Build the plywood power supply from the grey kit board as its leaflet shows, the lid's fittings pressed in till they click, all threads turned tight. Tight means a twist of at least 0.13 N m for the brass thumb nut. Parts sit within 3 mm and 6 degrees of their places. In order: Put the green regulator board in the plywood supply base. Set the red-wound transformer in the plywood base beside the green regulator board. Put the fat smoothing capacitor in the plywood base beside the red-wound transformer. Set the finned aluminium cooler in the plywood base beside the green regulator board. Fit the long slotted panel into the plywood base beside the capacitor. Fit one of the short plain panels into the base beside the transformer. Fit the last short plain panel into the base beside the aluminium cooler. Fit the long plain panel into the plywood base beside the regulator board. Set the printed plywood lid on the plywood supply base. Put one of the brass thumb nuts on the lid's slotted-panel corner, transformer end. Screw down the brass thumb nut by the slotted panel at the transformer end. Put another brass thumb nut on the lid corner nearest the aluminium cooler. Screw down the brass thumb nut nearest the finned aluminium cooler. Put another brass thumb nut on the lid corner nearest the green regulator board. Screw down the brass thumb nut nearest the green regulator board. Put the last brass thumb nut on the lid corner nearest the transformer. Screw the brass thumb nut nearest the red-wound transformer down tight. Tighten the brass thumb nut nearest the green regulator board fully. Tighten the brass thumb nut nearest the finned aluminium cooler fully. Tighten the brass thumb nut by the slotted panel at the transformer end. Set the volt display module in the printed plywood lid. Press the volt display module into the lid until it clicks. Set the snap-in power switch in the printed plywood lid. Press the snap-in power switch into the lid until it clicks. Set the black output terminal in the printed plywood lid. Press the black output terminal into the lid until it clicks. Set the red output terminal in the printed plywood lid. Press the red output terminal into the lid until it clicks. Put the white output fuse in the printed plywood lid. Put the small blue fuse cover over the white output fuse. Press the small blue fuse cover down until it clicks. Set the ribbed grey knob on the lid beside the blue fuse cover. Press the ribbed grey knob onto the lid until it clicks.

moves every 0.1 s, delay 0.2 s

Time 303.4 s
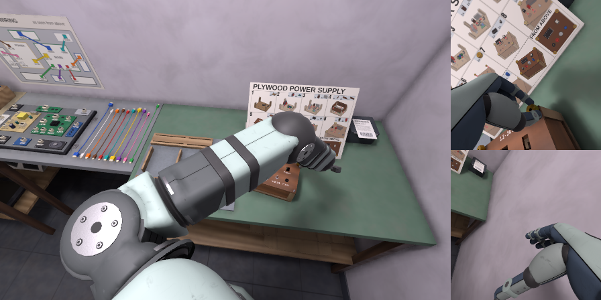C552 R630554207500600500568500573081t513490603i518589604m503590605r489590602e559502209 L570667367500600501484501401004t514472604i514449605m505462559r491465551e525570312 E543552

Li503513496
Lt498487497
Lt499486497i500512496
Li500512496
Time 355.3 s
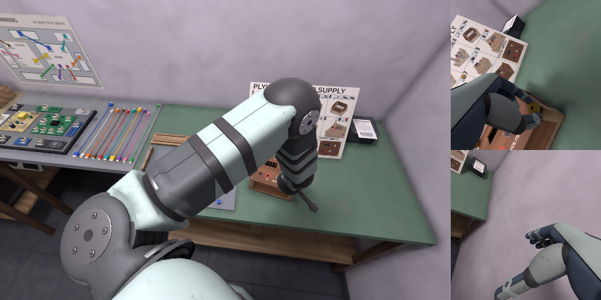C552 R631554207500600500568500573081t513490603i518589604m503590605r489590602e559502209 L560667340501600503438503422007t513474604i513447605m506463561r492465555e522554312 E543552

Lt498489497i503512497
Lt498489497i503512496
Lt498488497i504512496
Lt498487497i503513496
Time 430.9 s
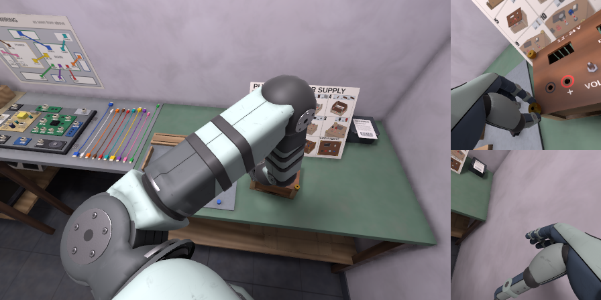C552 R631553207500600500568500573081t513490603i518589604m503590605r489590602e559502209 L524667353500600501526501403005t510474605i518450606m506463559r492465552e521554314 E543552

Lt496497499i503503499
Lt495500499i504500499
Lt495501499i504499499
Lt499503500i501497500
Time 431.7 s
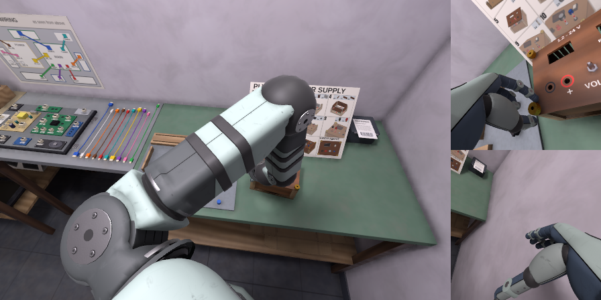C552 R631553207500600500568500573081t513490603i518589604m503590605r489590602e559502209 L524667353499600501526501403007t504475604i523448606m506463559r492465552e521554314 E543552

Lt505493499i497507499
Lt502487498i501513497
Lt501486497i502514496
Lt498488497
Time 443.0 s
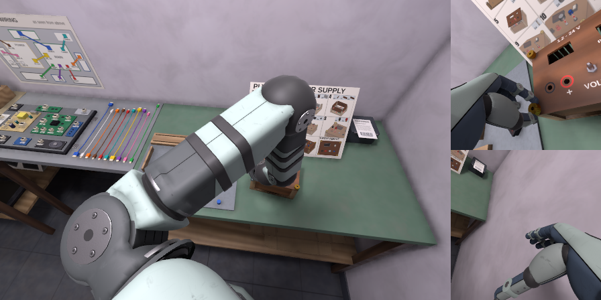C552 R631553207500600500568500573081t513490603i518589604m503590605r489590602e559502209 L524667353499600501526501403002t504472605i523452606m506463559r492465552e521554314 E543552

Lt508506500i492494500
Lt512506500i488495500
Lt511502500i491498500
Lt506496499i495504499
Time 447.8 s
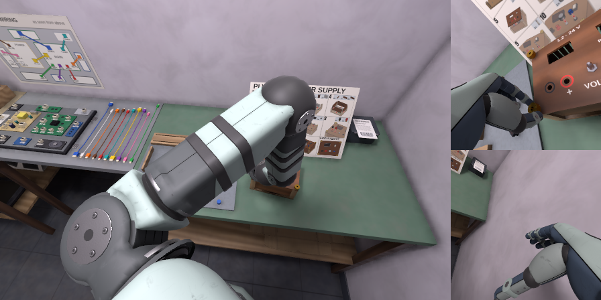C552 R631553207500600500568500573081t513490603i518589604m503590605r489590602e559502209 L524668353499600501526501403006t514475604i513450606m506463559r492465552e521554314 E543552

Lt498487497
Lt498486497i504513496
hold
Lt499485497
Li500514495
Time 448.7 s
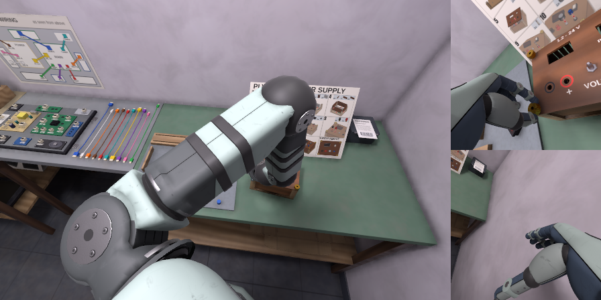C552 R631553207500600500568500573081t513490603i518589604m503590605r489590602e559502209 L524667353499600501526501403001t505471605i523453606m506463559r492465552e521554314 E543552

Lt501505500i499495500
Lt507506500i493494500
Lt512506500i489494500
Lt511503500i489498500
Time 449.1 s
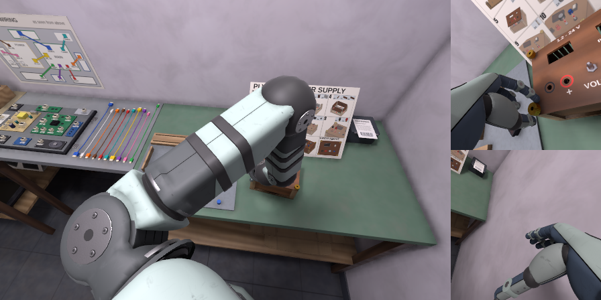C552 R631553207500600500568500573081t513490603i518589604m503590605r489590602e559502209 L524668353499600501526501403004t502473604i525451606m506463559r492465552e521554314 E543552

Lt507498499i494503499
Lt503491498i499510498
Lt501486497i502514497
Lt498487497i502513497
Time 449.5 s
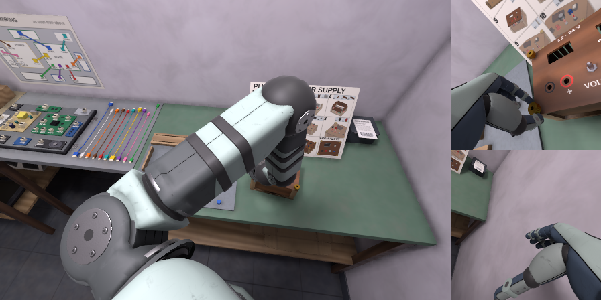C552 R631553207500600500568500573081t513490603i518589604m503590605r489590602e559502209 L524668353499600501526501403010t514478604i513447606m506463559r492465552e521554314 E543552

hold
Lt498488497i502512496
Li503513496
Lt498487497
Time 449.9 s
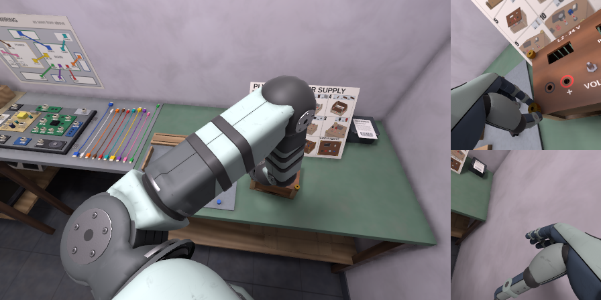C552 R631553207500600500568500573081t513490603i518589604m503590605r489590602e559502209 L524667353500600501526501403006t513475604i514450606m506463559r492465552e521554314 E543552

Lt499486497i503513496
Lt499485497i502514495
hold
hold
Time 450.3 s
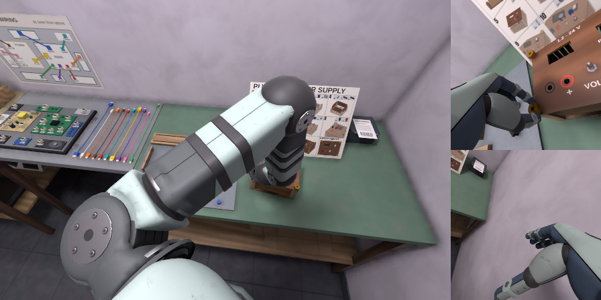C552 R631553207500600500568500573081t513490603i518589604m503590605r489590602e559502209 L524667353500600501526501403005t510474605i517450606m506463559r492465552e521554314 E543552

Lt497498500i502502500
Lt495500500i503500500
Lt495501500i504498500
Lt499503499i501497499
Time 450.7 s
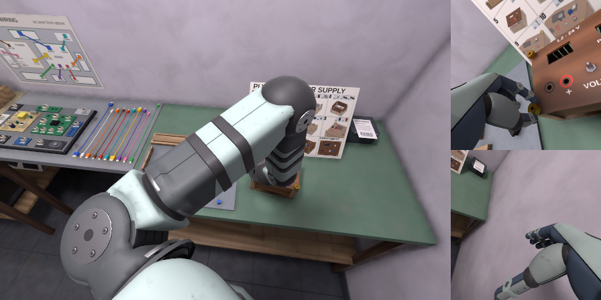C552 R631553207500600500568500573081t513490603i518589604m503590605r489590602e559502209 L524667353500600501526501403002t505472605i522453606m506463559r492465552e521554314 E543552

Lt505505500i496494500
Lt510506500i490494500
Lt512505500i488495500
Lt509500499i492501499
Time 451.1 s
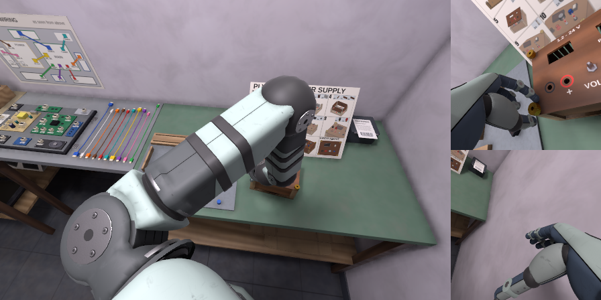C552 R631553207500600500568500573081t513490603i518589604m503590605r489590602e559502209 L524668353499600501526501403006t503474604i524450605m506463559r492465552e521554314 E543552

Lt505493499i497507499
Lt502487497i501513497
Lt501486497i502514497
Lt497488497
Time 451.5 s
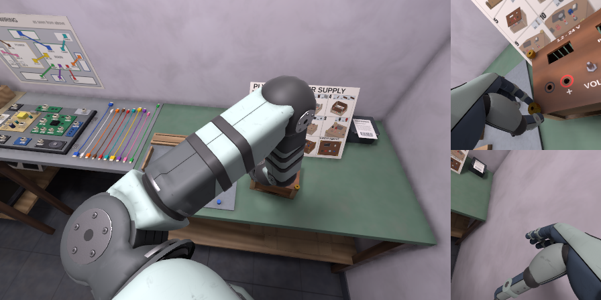C552 R631553207500600500568500573081t513490603i518589604m503590605r489590602e559502209 L524668353499600501526501403009t514477604i513448605m506463559r492465552e521554314 E543552

Lt497488497
Lt497487497i503513496
hold
Lt499486497i503513496
Li502514496
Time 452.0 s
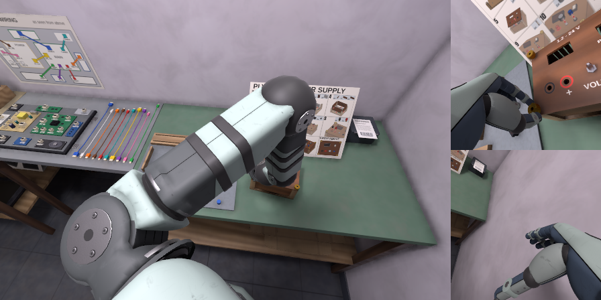C552 R631553207500600500568500573081t513490603i518589604m503590605r489590602e559502209 L524667353500600501526501403006t512475604i514450606m506463559r492465552e521554314 E543552

Lt499485497
Li500514495
Lt501485497i499514495
Lt495498499i504502499
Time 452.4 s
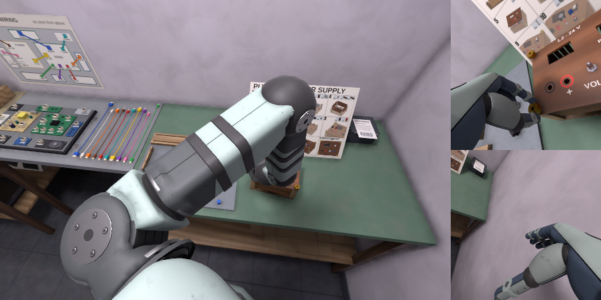C552 R631553207500600500568500573081t513490603i518589604m503590605r489590602e559502209 L524667353500600501526501403004t509474605i519451607m506463559r492465552e521554314 E543552

Lt494501499i505499499
Lt496502500i503497500
L498500500t501504500i498495500
Lt508506500i492494500
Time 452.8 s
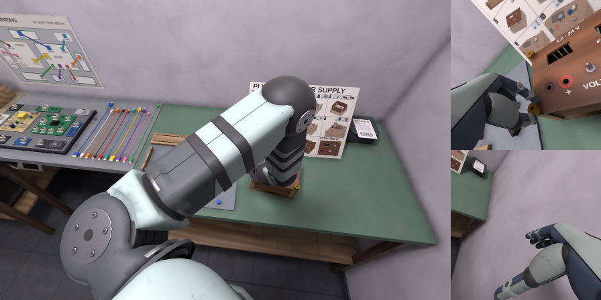C552 R631553207500600500568500573081t513490603i518589604m503590605r489590602e559502209 L524667353499600501526501403002t503472605i524453606m506463559r492465552e521554314 E543552

Lt513505500i489495500
Lt511502500i491498500
Lt506496499i495504499
Lt502489498i499511498
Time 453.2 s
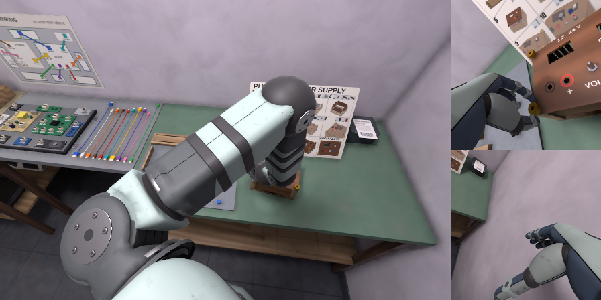C552 R631553207500600500568500573081t513490603i518589604m503590605r489590602e559502209 L524668353499600501526501403010t509477605i518447606m506463559r492465552e521554314 E543552

Lt501486497i502515497
Lt498488497i502514496
hold
Lt497488496i503513495
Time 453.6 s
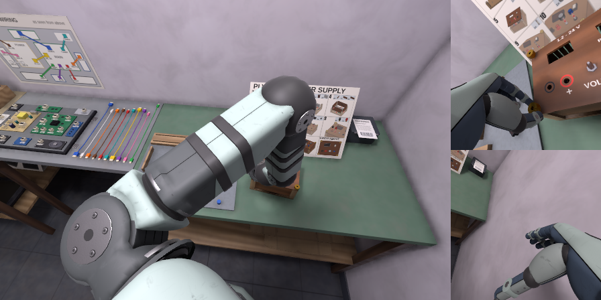C552 R631553207500600500568500573081t513490603i518589604m503590605r489590602e559502209 L524668353499600501526501403006t515475604i513449606m506463559r492465552e521554314 E543552

Lt498487496
Lt498486497i504513496
Lt499486497
Lt500485497i501513496
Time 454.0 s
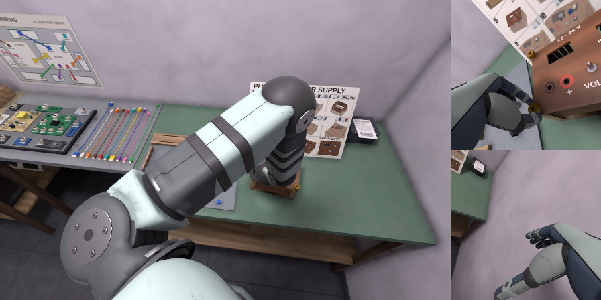C552 R631553207500600500568500573081t513490603i518589604m503590605r489590602e559502209 L524668353500600501526501403006t511475604i515450606m506463559r492465552e521554314 E543552

Li500514495
hold
Lt497499500i503502500
Lt496502500i504499500
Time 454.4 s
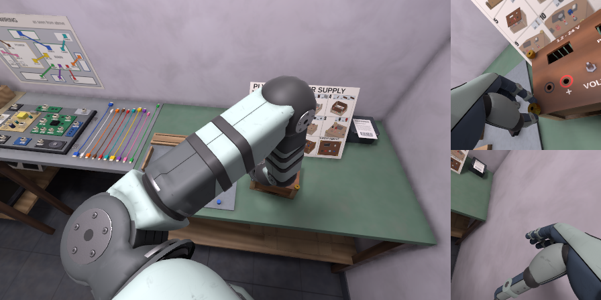C552 R631553207500600500568500573081t513490603i518589604m503590605r489590602e559502209 L524668353500600501526501403002t506472604i520452606m506463559r492465552e521554314 E543552

Li504498500
Lt500504500i500496500
Lt506506500i495494500
Lt511506500i489494500
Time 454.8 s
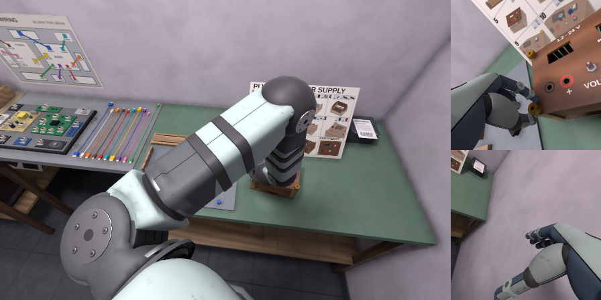C552 R631553207500600500568500573081t513490603i518589604m503590605r489590602e559502209 L524668353499600501526501403002t502472604i525452606m506463559r492465552e521554314 E543552

Lt512505500i489496500
Lt508499499i493502499
Lt504492498i498509498
Lt501486498i501514497
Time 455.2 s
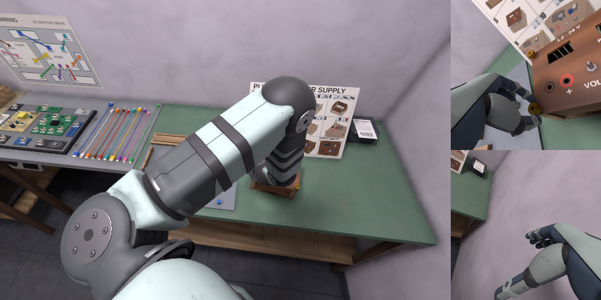C552 R631553207500600500568500573081t513490603i518589604m503590605r489590602e559502209 L524668353499600501526501403011t511478604i516446606m506463559r492465552e521554314 E543552

Lt498487498i502513497
hold
Lt497488497i502512496
Li503513495
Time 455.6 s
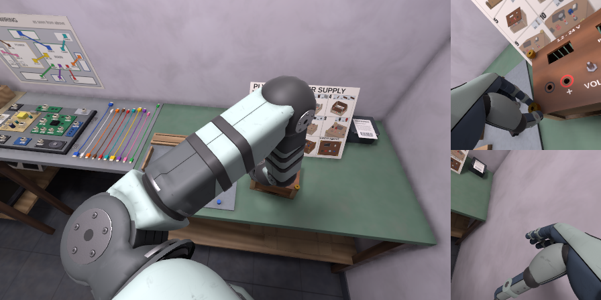C552 R631553207500600500568500573081t513490603i518589604m503590605r489590602e559502209 L524667353500600501526501403005t515474604i513450606m506463559r492465552e521554314 E543552

Lt498487496
Lt498487496i503513495
Lt499486497i501513496
Lt500486497i501513496
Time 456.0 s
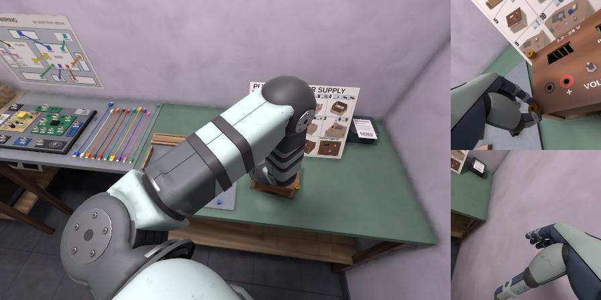C552 R631553207500600500568500573081t513490603i518589604m503590605r489590602e559502209 L524667353500600501526501403005t511474605i516450606m506463559r492465552e521554314 E543552

Lt501486497i499514496
Lt497497500i503503500
Lt496500500i504500500
Lt495502500i504498499
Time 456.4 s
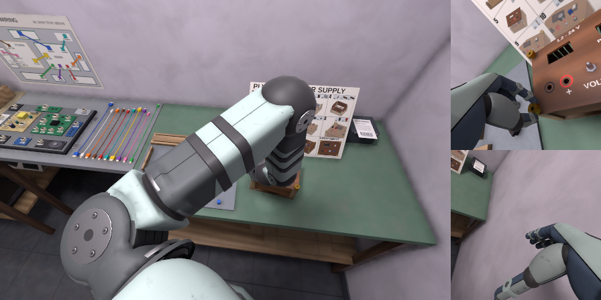C552 R631553207500600500568500573081t513490603i518589604m503590605r489590602e559502209 L524667353500600501526501403001t506471604i521452606m506463559r492465552e521554314 E543552

Lt498503500i502497499
Lt503505500i496495500
Lt509506500i491494500
Lt512505500i488495500
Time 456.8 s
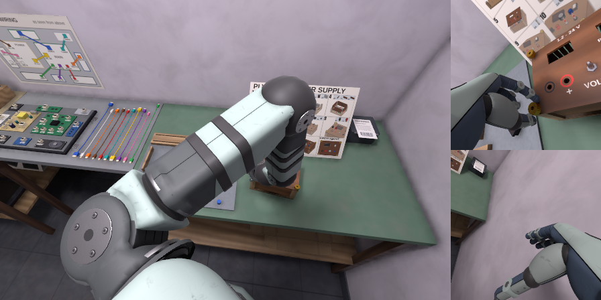C552 R631553207500600500568500573081t513490603i518589604m503590605r489590602e559502209 L524668353499600501526501403003t501473604i525452606m506463559r492465552e521554314 E543552

Lt510501500i492499500
Lt505495499i496506499
Lt502488497i500512497
Lt501486497i502514497
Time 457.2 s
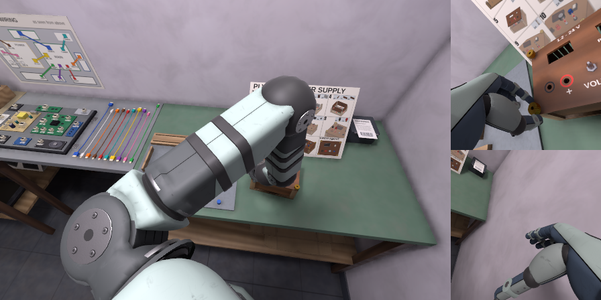C552 R631553207500600500568500573081t513490603i518589604m503590605r489590602e559502209 L524668353499600501526501403011t513478605i514446606m506463559r492465552e521554314 E543552

Lt498488497i502513496
hold
Lt498488497i503513496
Lt498487497
hold
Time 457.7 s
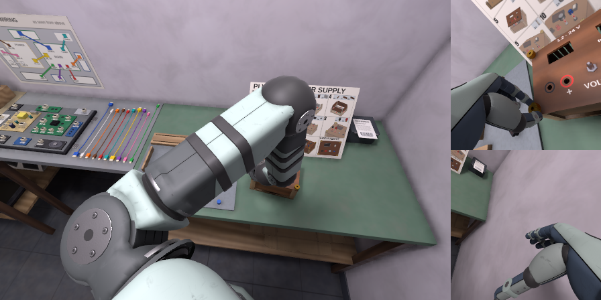C552 R631553207500600500568500573081t513490603i518589604m503590605r489590602e559502209 L524668353500600501526501403005t513474604i513450606m506463559r492465552e521554314 E543552

Lt499486497i502513496
Lt500486497
Lt500486497i501514496
Lt502486497i499514495
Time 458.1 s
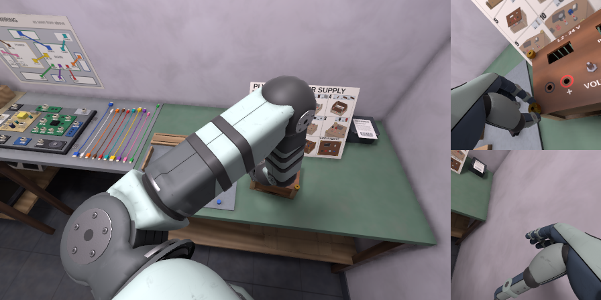C552 R631553207500600500568500573081t513490603i518589604m503590605r489590602e559502209 L524667353500600501526501403004t510473605i517450606m506463559r492465552e521554314 E543552

Lt496499499i503502499
Lt495501500i504498500
Lt496503500i503497500
Lt501505500i499495500
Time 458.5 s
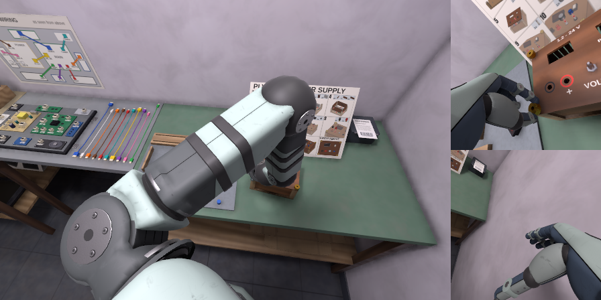C552 R631553207500600500568500573081t513490603i518589604m503590605r489590602e559502209 L524667353500600501526501403000t505471605i523454606m506463559r492465552e521554314 E543552

Lt507506500i493494500
Lt512506500i489495500
Lt511503500i490498500
Lt507497499i494503499
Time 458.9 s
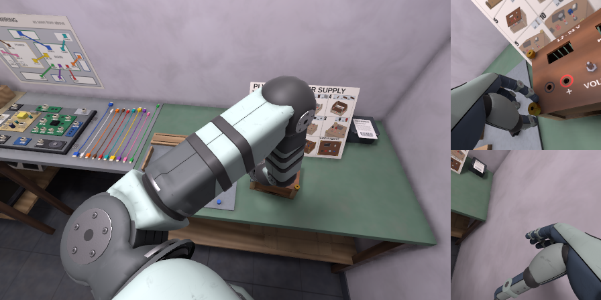C552 R631553207500600500568500573081t513490603i518589604m503590605r489590602e559502209 L524668353499600501526501403007t504475605i523449606m506463559r492465552e521554314 E543552

Lt503490498i499510498
Lt501486497i501514497
Lt498488497i502513496
hold
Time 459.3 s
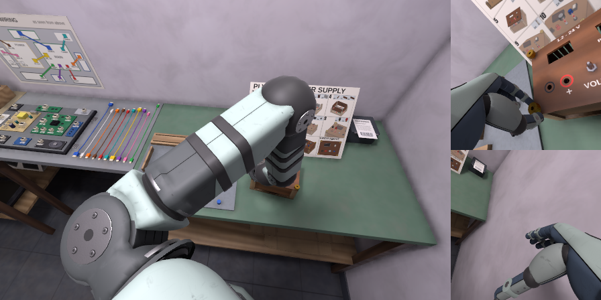C552 R631553207500600500568500573081t513490603i518589604m503590605r489590602e559502209 L524668353499600501526501403007t515476604i513448606m506463559r492465552e521554314 E543552

Lt498488497i503513496
hold
Lt498487497i503513496
Lt498486497
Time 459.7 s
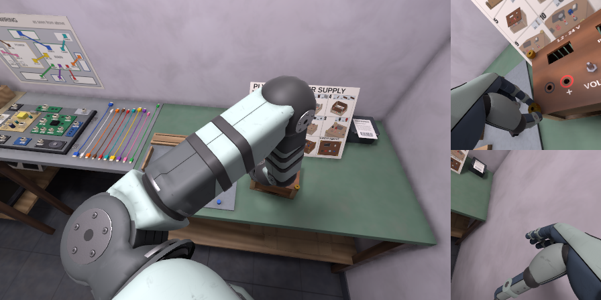C552 R631553207500600500568500573081t513490603i518589604m503590605r489590602e559502209 L524668353500600501526501403006t513475604i514450606m506463559r492465552e521554314 E543552

Lt499486497i501514495
Lt500485497
hold
Lt497498500i503503500
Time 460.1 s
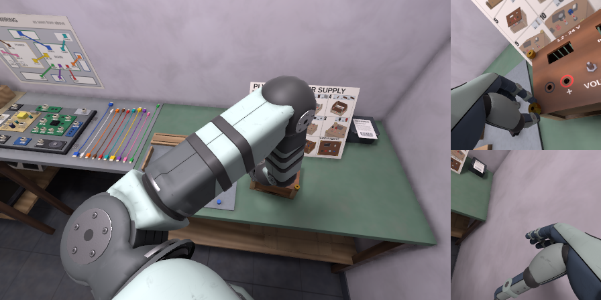C552 R631553207500600500568500573081t513490603i518589604m503590605r489590602e559502209 L524667353500600501526501403004t508473605i519451606m506463559r492465552e521554314 E543552

Lt496500500i505500500
Lt495501499i505499499
Lt498503499i501497499
Lt504506500i495494500
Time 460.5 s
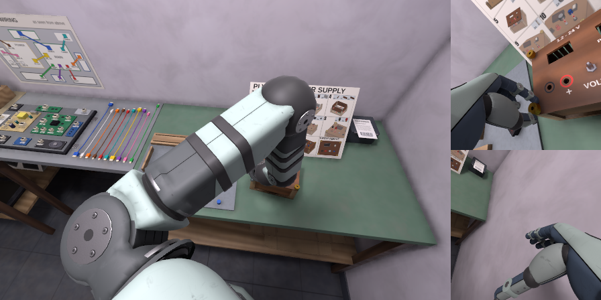C552 R631553207500600500568500573081t513490603i518589604m503590605r489590602e559502209 L524667353499600501526501403002t504472605i523452607m506463559r492465552e521554314 E543552

Lt510507500i490494500
Lt512505500i488496500
Lt509500500i492501500
Lt505493499i498507499
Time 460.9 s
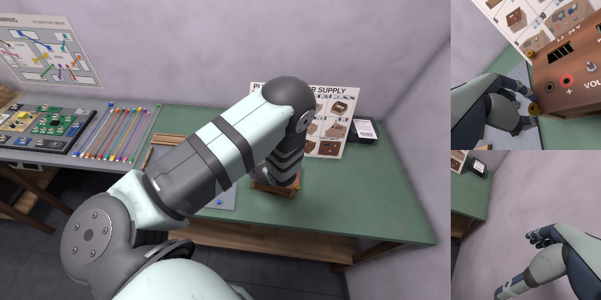C552 R631553207500600500568500573081t513490603i518589604m503590605r489590602e559502209 L524668353499600501526501403009t506477604i520447606m506463559r492465552e521554314 E543552

Lt502487498i501513497
Lt501486497i502514496
Lt498488497
Lt497488497
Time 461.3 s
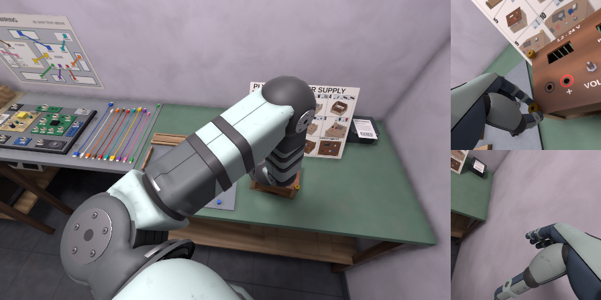C552 R631553207500600500568500573081t513490603i518589604m503590605r489590602e559502209 L524668353499600501526501403006t515475604i513449606m506463559r492465552e521554314 E543552

Li503513496
Lt498487497i504513496
hold
Lt498486497i502514496
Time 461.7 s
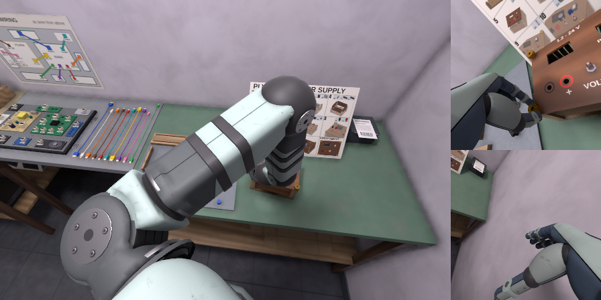C552 R631553207500600500568500573081t513490603i518589604m503590605r489590602e559502209 L524668353500600501526501403005t512474605i514450606m506463559r492465552e521554314 E543552

Lt500486497
Lt501486497i500514495
Lt502486497
Lt502492499i500508497
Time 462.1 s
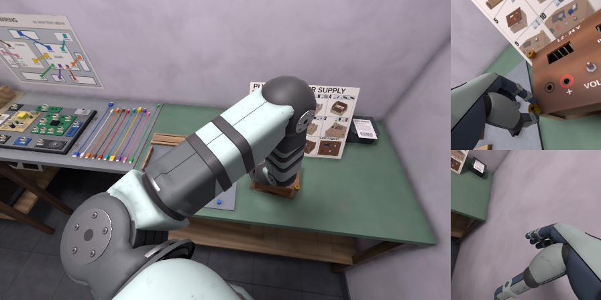C552 R631553207500600500568500573081t513490603i518589604m503590605r489590602e559502209 L524667353500600501526501403003t507473605i520452607m506463559r492465552e521554314 E543552

Lt498498500i502501499
Lt495502500i503498500
Lt497503500i502497500
Lt502506499i497495500
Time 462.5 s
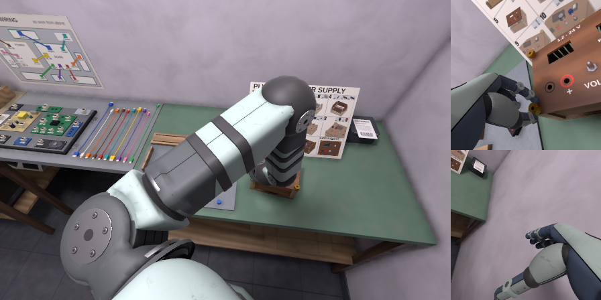C552 R631553207500600500568500573081t513490603i518589604m503590605r489590602e559502209 L524668353499600501526501403001t504471605i524453606m506463559r492465552e521554314 E543552

Lt508507500i492494500
Lt511506500i489495500
Lt499499500i501500500
Lt501499500i499499500m500501502r500501501
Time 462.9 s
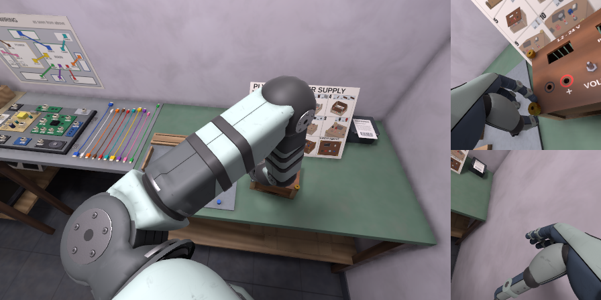C552 R631553207500600500568500573081t513490603i518589604m503590605r489590602e559502209 L524668353500600501526501403009t507477605i520447606m506463559r492465552e521554314 E543552

Lt503499500i497497500m500501504r500502503
Lt505501500
hold
Lt501494500i498504500r500500501
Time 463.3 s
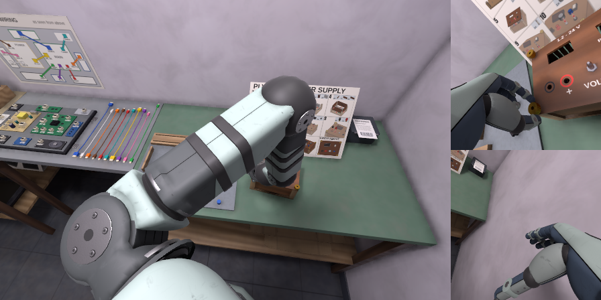C552 R631553207500600500568500573081t513490603i518589604m503590605r489590602e559502209 L524668353500600501526501403010t511477605i516445606m506464561r492466554e521554314 E543552

Li499506500
Lt500494500i499507500
Lt500499499i500507499
Lt501495498m500500499
